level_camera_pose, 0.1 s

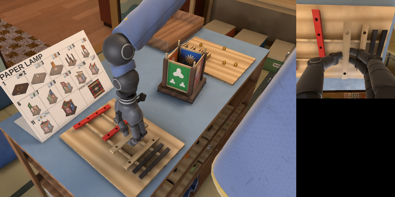R -65 723 585, 0 100 0, 73 0 -69, 13, tips 0 -18 175, 15 18 178, -15 18 178. Base. Camera 797, 0 68 74, 100 0 0
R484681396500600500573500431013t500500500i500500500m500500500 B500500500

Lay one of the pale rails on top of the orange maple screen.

R484679397500600500573500431000t500528485i500475489m500477490
